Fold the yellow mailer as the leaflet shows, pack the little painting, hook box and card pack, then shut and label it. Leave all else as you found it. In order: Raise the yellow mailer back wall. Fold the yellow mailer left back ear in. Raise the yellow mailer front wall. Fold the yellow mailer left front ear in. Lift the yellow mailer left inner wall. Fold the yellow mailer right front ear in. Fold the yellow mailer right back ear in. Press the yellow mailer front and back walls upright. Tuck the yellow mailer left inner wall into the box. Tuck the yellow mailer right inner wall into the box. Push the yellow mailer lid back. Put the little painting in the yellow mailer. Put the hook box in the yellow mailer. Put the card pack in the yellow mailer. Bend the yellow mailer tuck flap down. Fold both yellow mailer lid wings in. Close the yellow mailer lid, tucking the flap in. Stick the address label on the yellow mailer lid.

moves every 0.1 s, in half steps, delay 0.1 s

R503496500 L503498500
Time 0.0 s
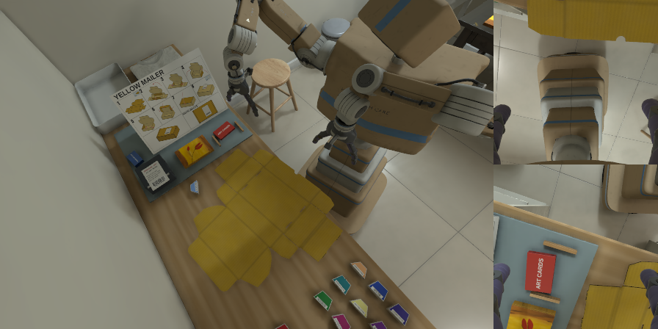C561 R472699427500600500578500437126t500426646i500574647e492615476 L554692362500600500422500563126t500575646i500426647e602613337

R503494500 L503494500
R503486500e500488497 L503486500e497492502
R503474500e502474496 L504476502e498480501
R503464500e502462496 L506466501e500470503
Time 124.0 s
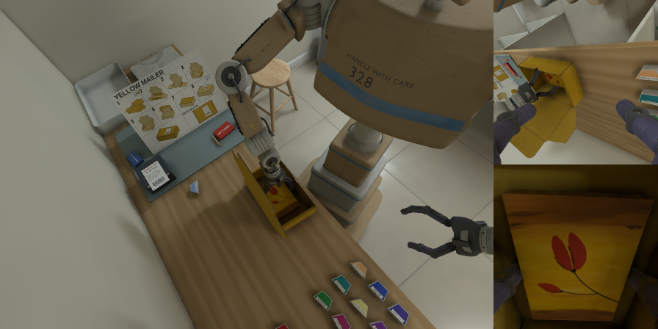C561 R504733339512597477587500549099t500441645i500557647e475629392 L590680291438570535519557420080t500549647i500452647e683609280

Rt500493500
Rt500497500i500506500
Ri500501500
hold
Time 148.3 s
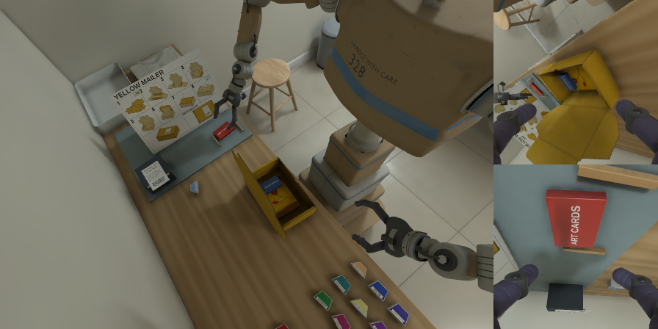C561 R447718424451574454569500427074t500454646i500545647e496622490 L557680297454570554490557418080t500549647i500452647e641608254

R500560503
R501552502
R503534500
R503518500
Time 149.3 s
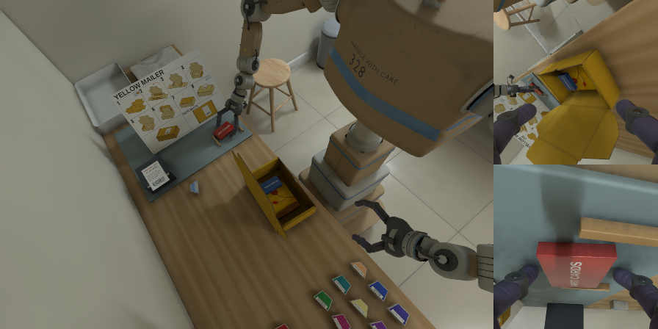C561 R447732424451574454569500427072t500456646i500545647e495632483 L557680297454570554490557418080t500549647i500452647e641608254

Rt500505500i500495500
Rt500505500i500495500
Ri500495500
Rt500505500i500495500
Rt500505500i500495500
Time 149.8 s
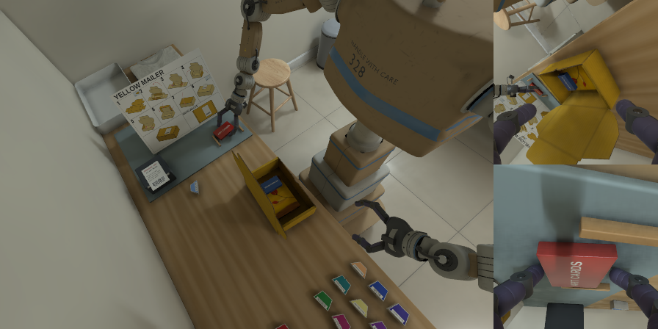C561 R447732425451574454569500427061t500462646i500540647e495632483 L557680297454570554490557418080t500549647i500452647e641608254

Rt500505500i500495500
Rt500505500i500501500
Rt500505500i500501500
Rt500505500
Rt500506500
hold
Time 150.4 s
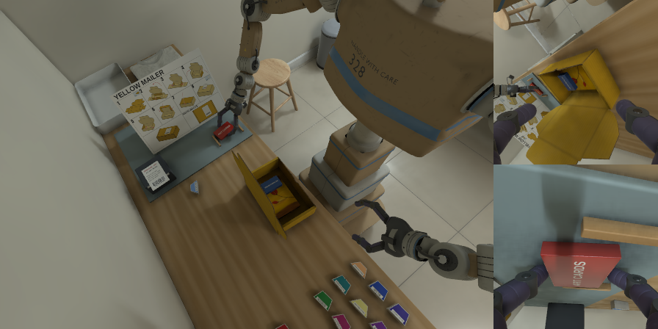C561 R447732425451574454569500427057t500466647i500540647e495632483 L557680297454570554490557418080t500549647i500452647e641608254

Rt500506499
Rt500507499
Rt500504499i500495500
Rt500509498i500486498
Rt500514496i500478496
Rt500516496i500477496
R504496499t500517495i500477495
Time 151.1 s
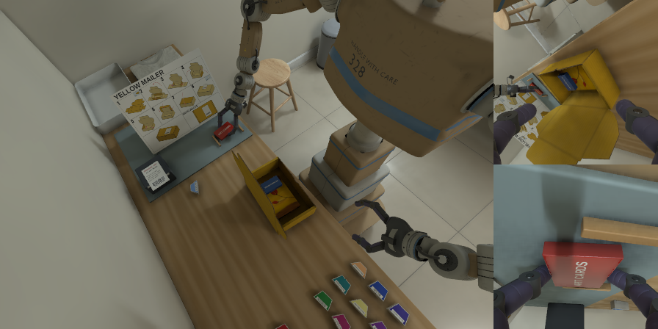C561 R447732425451574454569500427053t500469646i500538646e495632483 L557680297454570554490557418080t500549647i500452647e641608254

R503488500
R501464502t500516496
R500434500
R503436500e498454524
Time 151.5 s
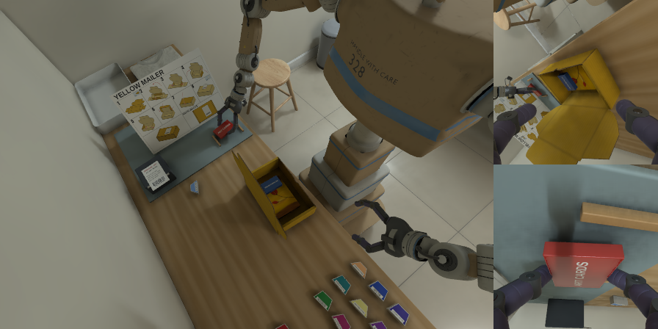C561 R447728425451574454569500427052t500469646i500538646e495630485 L557680297454570554490557418080t500549647i500452647e641608254

R503464500e497476510
hold
hold
hold
hold
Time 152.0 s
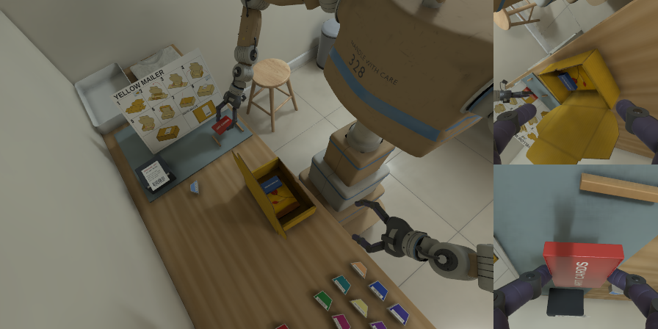C561 R447721425451574454569500427052t500469646i500538646e495624488 L557680297454570554490557418080t500549647i500452647e641609254

R529488462499486498500
R557480423499470496500
R567476407500464497500
R569476406499464498500
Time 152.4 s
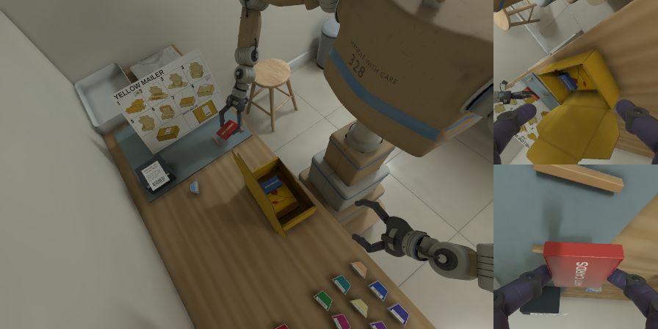C561 R457719412461575446580498440052t500469646i500538646e493623486 L557680297454570554490557418080t500549647i500452647e641609254

R569476403500460500500e474496460
R566478406500458500500
R564480407500456500500
R567478404501454502500
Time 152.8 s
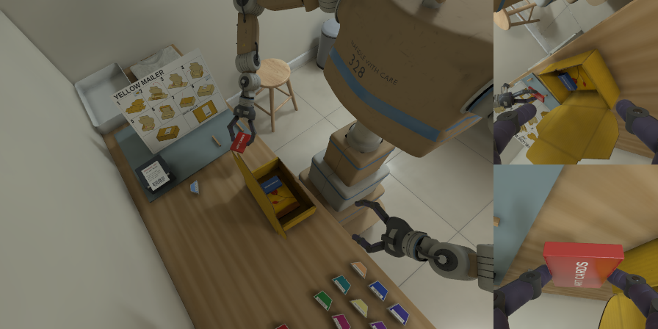C561 R470715393477575438593498463052t500469646i500538646e489623479 L557680297454570554490557418080t500549647i500452647e641609254

R569480406501452504500
R567482404500450503500e472496415
R566486406501452502500
R565488404501452502500
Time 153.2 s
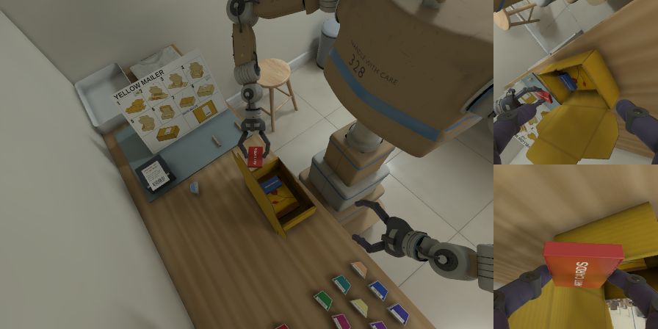C561 R484711372498575434600501498052t500469646i500538646e484623465 L557680297454570554490557418080t500549647i500452647e641609254

R567490404500454500500
R567492407500460500500
R567494407499464498500e506502391
R566494406499468498500
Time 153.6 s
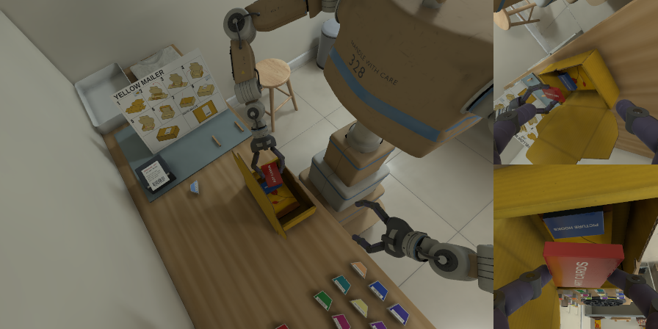C561 R500710351519575437595501530052t500469646i500538646e481624443 L557680297454570554490557418080t500549647i500452647e641609254

R567494404499472498500
R564494412499476498500
R541494445499486498500
R513496485
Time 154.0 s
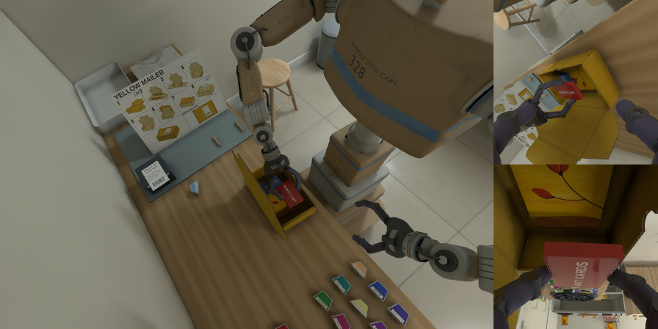C561 R514710331533575442587500549052t500469646i500538646e486625421 L557681297454570554490557418080t500549647i500452647e642609254

R501496504497500500500
hold
hold
hold
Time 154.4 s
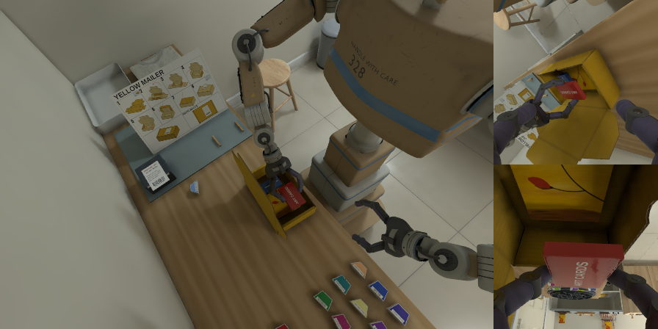C561 R514710331533574442587500549052t500469646i500538646e487626419 L557680297454570554490557418080t500549647i500452647e641609254

hold
hold
R500498503
hold
hold
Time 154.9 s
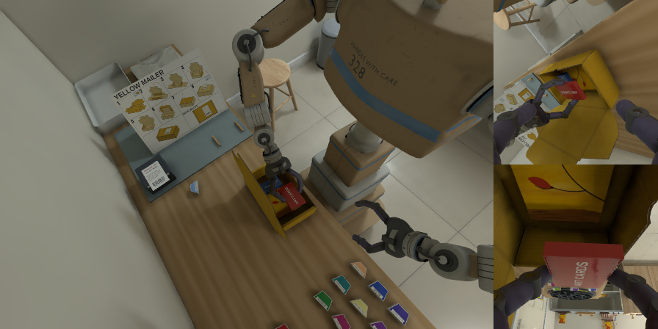C561 R514710330533574442587500549052t500469646i500538646e488626419 L557680297454570554490557418080t500549647i500452647e642609254

hold
R482504494
R466514486
R474538490
R492560499
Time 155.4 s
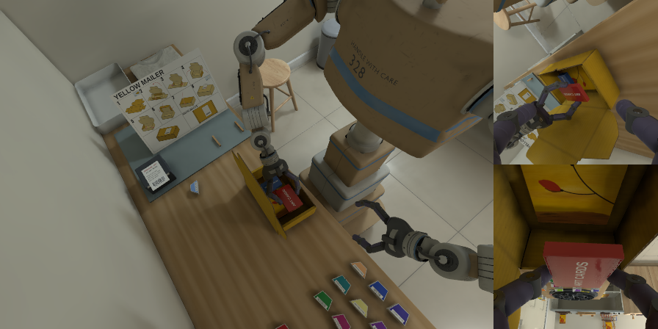C561 R510711329533574442587500549052t500469646i500538646e489627417 L557680297454570554490557418080t500549647i500452647e642609254

R500572503
R502566503
R502548503
R501524502
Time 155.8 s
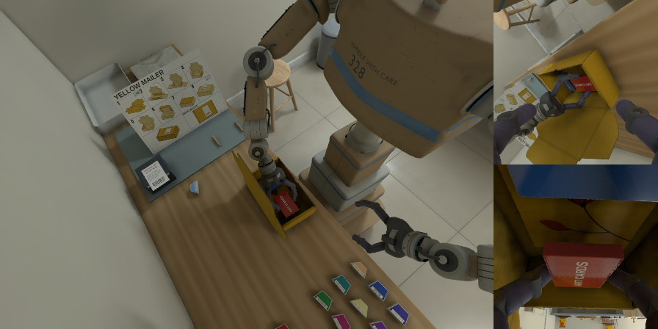C561 R509726328534574442587500550052t500469646i500538646e496637412 L557680297454570554490557418080t500549647i500452647e642609254

R500510503
hold
hold
hold
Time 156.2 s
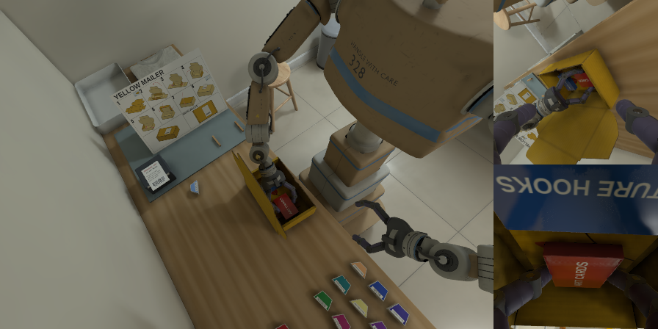C561 R509730328533574442587500549053t500469646i500539646e498640411 L557680297454570554490557418080t500549647i500452647e641609254

Rt500508498i500488498
Rt500499500i500499500
Rt500498500i500502500
Rt500496500i500504500
Rt500488500i500507500
Rt500487500i500508500
Rt500488499i500505500
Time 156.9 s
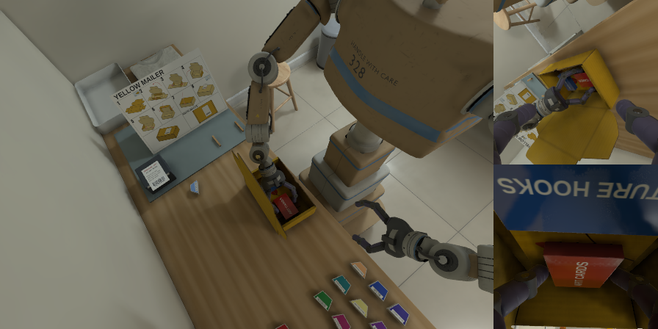C561 R509730328533574442587500549065t500462646i500543646e498640411 L557680297454570554490557418080t500549647i500452647e641609254

Rt500496500i500503500
R502488503t500501500
R502476503i500500501
R500448503t500502500i500497500
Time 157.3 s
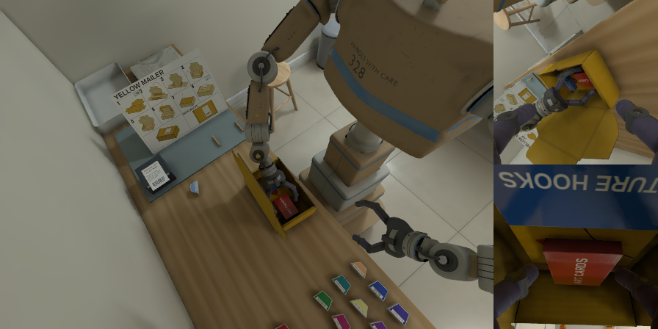C561 R509728328533574442587500549075t500455646i500547646e497639412 L557680297454570554490557418080t500549647i500452647e641609254

R500412503i500495500e458434515
R501414504t500501500e464436513
R502454503
R501486502
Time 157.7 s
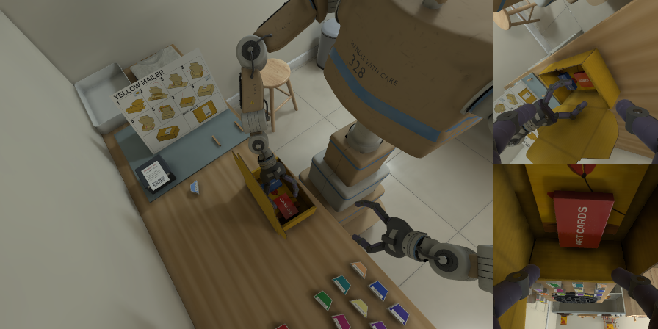C561 R509713328533574441587500549070t500457646i500543647e490628415 L557680297454570554490557418080t500549647i500452647e641608254

hold
hold
R488466543492498493500t500512500i500488500 L462484504497516512500t500488500i500512500
R474434581485496487500 L424474506494532528500
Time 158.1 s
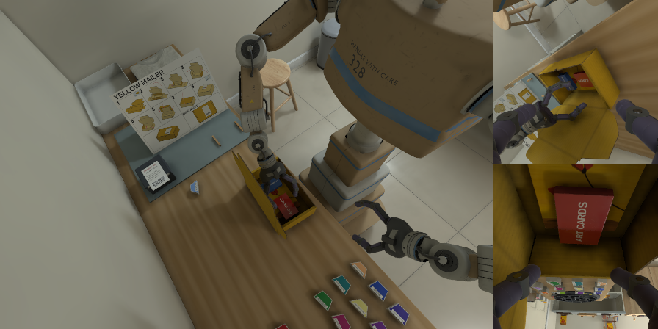C561 R509713328534574441587500550069t500457646i500543647e490628415 L557680297454570555489557418080t500548647i500452647e641609254

R462420598479496483500t500512500i500488500 L405468508493538533500i500512500
R460422595476496483500t500512500i500488500 L411470506493534533500t500489500i500512500
R456422593476496483500t500505500i500495500 L416470502493534536500t500488500i500512500
R450424585478498484500t500504499i500493499 L418472503495532536500t500488500i500512500
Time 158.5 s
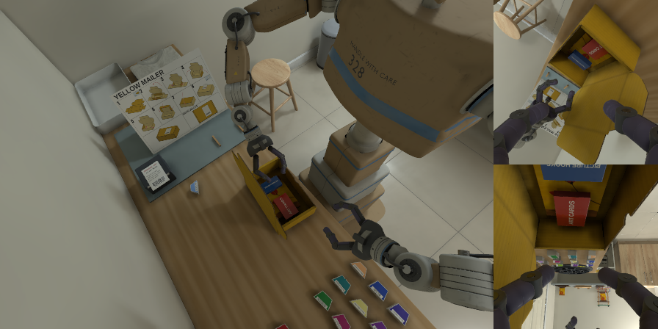C561 R501697348542560432586498551038t500473646i500528647e481621439 L537674298454561564454545424050t500534647i500467647e625610251

R439422578479500486500t500504500i500496500 L418472503497530538500t500496499i500505499
R429422565477500487500i500495500 L418472503496528541500t500487496i500519494
R418418544479500489500t500501500i500499500 L421474503498526542500t500495499i500505499
R412416520480502490500t500506498i500490497 L423474502500526543500t500487496i500517495
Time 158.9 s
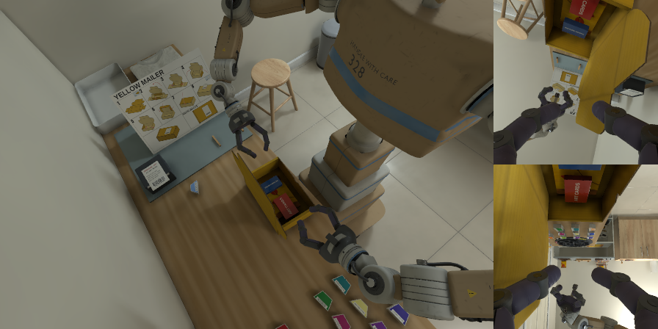C561 R487680362547545424586498551029t500477646i500523647e481617459 L519668298454550573427526436024t500521645i500481644e609611252

R415418488484504492500t500501500i500499500 L426476502502524544500t500503501i500496502
R427426465489504496500t500505499i500493498 L433478502502520542500i500495502
R457450470493502498500t500508498i500489497 L457486500501512527500t500506503
Rt500499501i500502501
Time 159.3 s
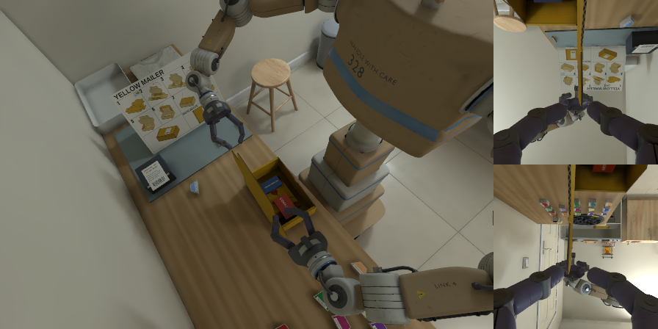C561 R469664358547535419587499550017t500482645i500516645e480614455 L503664299455535582413501451024t500521645i500481646e591616258

R504494502 L504496502
Rt500494502
hold
hold
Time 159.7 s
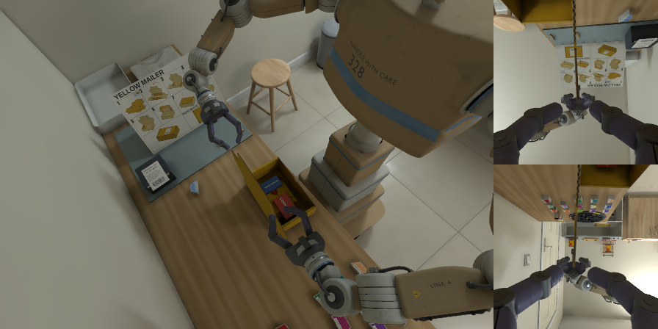C561 R469663359547534418587499549024t500479646i500520646e480614455 L503663299454534582413501451026t500522646i500479646e592616257

hold
R504498499 L501496502
R504498499 L502496503
hold
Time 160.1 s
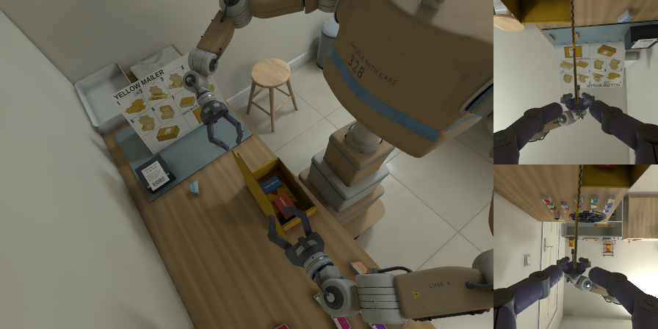C561 R469664358547534418587499550025t500479646i500521646e480614455 L503663299454534582413501451026t500522646i500479646e592616258

hold
hold
R505502491502500496500 L496502511503498498500
R511506479504500495500 L490506520504498495500
R517508469 L485508529
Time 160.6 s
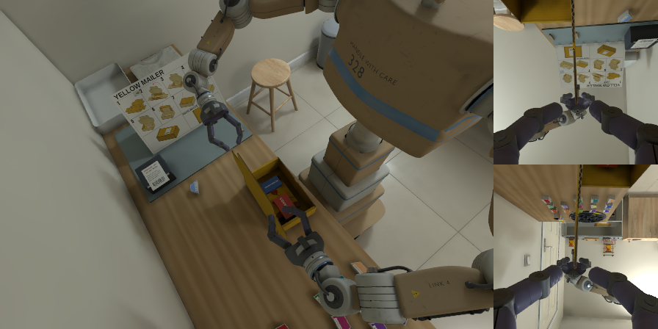C561 R469664357547534419587498550025t500479646i500521646e480615454 L502664300454534582413502450026t500522646i500479646e591616258

R521510466 L483512536
R526512465500500500500 L482512539
R525512468 L483510536
R515506481 L491506525
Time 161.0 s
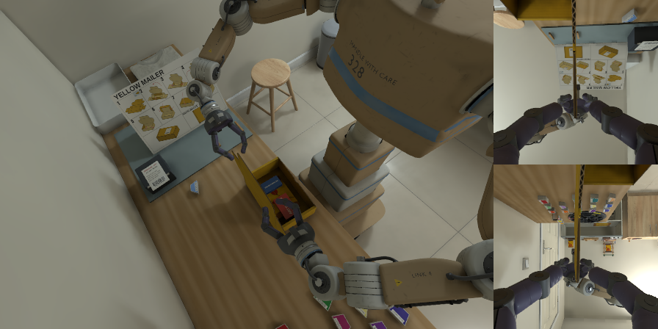C561 R474667349548534419587496550025t500479646i500521646e480618447 L497667307454534582413504450026t500522646i500479646e586619261

hold
hold
hold
hold
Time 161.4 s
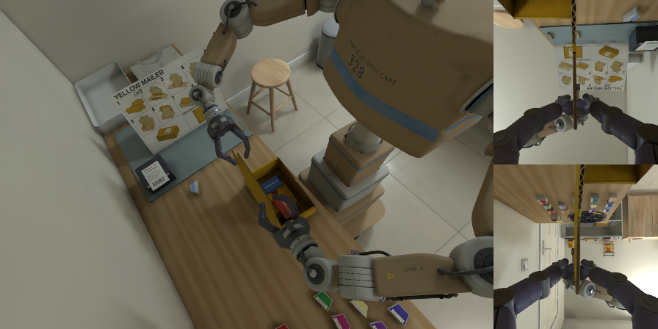C561 R475668347548534419587496550025t500479646i500521646e480618447 L496668309454534582413504450026t500522646i500479646e586620261

hold
R504496502 L504496502
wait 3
Rt500505500i500496500 Lt500494500i500504501
hold
Rt500505500i500495500 Lt500494499i500504500
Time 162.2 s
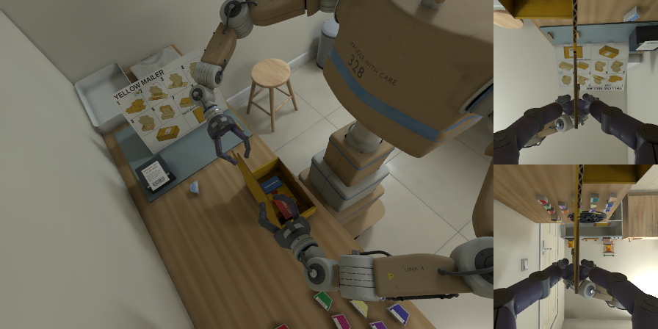C561 R475668347548534419587496550024t500479646i500520646e480618447 L497668309454534582413504450025t500521646i500479646e586620261

Rt500505500i500495500 Lt500494500i500506500
Rt500505500i500495500 Lt500495500i500506500
Rt500505500i500495500 Lt500495500
Rt500505500i500495500 Lt500495500i500506500
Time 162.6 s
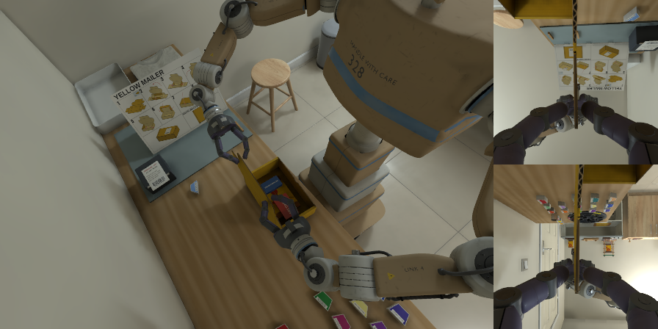C561 R475668347548534419587496550011t500486646i500514646e480618447 L497668309454534582413504450011t500513646i500485647e586620261

Rt500505500i500495500 Lt500495500i500506500
Rt500505500i500495500 Lt500495500i500506500
Rt500505500i500495500 Lt500499500i500506500
R505496504495500509500t500505497i500492496 L505498504495500509500t500492496i500512494
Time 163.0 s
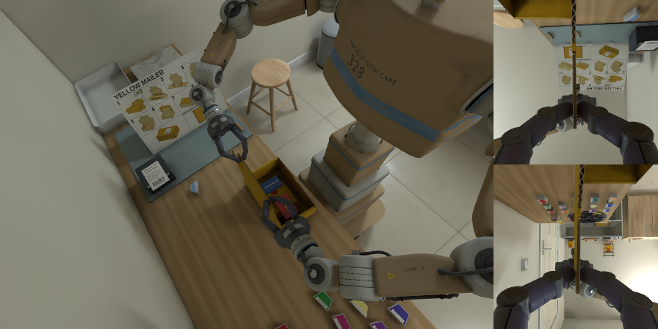C561 R475668347548534419587496550001t500492646i500510647e480618447 L497668309454534582413504450000t500508647i500491647e586620261

R509496505485500527500t500512493i500481489 L511498507485500527500t500485491i500523486
R515498509478500537500t500519488i500471482e499494528 L515498509478500537500t500478487i500530480e527496486
R516498511475500542500 L517498509476500541500t500479488i500529482
R517498512475500542500t500519489 L519498508476500541500i500529482
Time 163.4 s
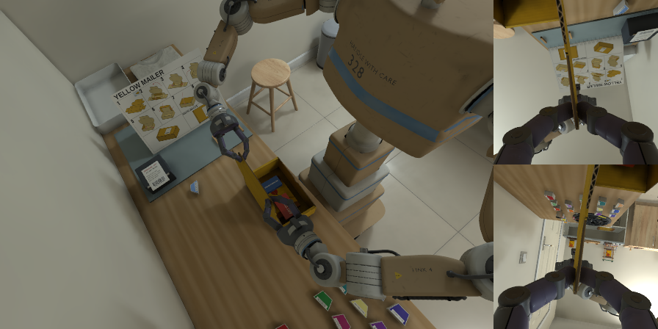C561 R476668348542534416586515549000t500494645i500508646e480617451 L498668310449534579414485451000t500507646i500493646e590620259

R518502514475500542500 L520502510476500544500
R519504515476500541500 L521504511476500544500
R522506516476502544500 L524506512475500542500
R525512516476502544500 L527512512475500542500
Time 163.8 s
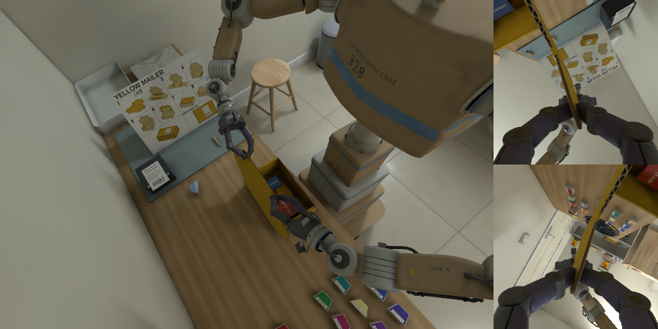C561 R480668350533530410576548544000t500494645i500508646e481617459 L501668312439530573424451457000t500507646i500493646e597621256

R526518518475500542500 L528518513476498544500
R526526518475500542500 L528524513475498542500
R524532517476500541500 L527530512475500542500
R519536515480500543500 L523536510474502541500
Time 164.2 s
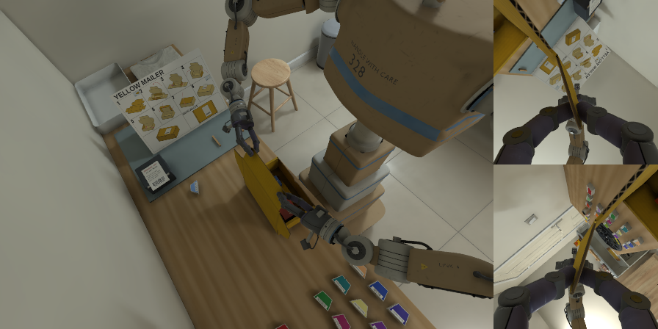C561 R485671353524521405556577532000t500494645i500507645e483622464 L506671315430522568444423468000t500507646i500494646e604625256

R514536512483498544500e507528492 L516536508473502537500
R510536510484496545500 L512534506469502535500
R506534505486498544500 L510532503469502535500
R502532503486500544500 L506532501470502536500e487524513
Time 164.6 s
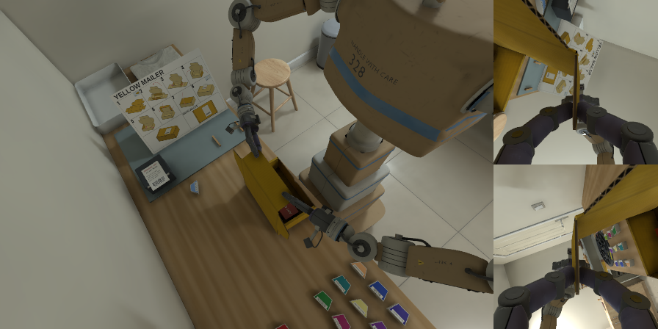C561 R488678355520515403528594520000t500494645i500507645e485628464 L510678317426515566468406486000t500507646i500493646e605631257

R500530503486500544500 L502530499471502535500
R496530501484500545500 L499530498469500535500
R494530499484500545500 L498528497469500535500
R493528498485502542500 L495526496470500533500
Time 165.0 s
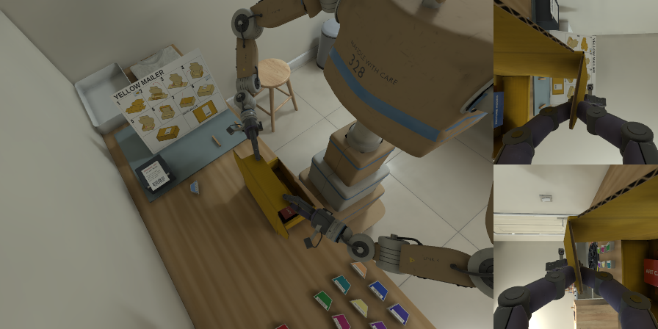C561 R488684354517510402495599509000t500494645i500507646e487635461 L509684317424510564495401509000t500507645i500493646e603637260

R490526497485502542500 L492526493471498535500
R492520499490502533500 L494520495478498527500
R496512501496502518500 L498512497487498513500
hold
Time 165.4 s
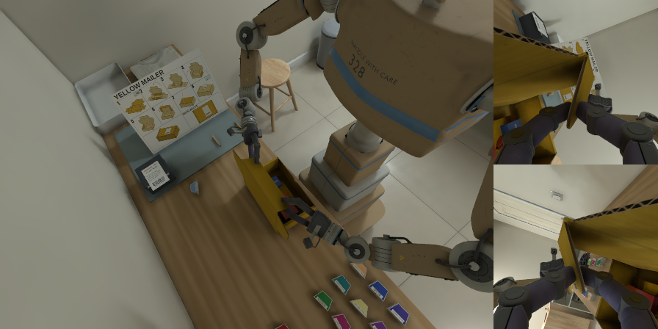C561 R486688353514503401467594498000t500494645i500508646e489642456 L507688316422503562518406528000t500506645i500493647e600643265

hold
R505492506508500478500t500515492i500478488 L507490502514500482500t500485492i500523487
R509480508515498458500t500505498i500492497 L512480506529502465500t500495498i500508497
R512472509519498450500t500499500i500501500 L515472506535502457500t500501500i500499500
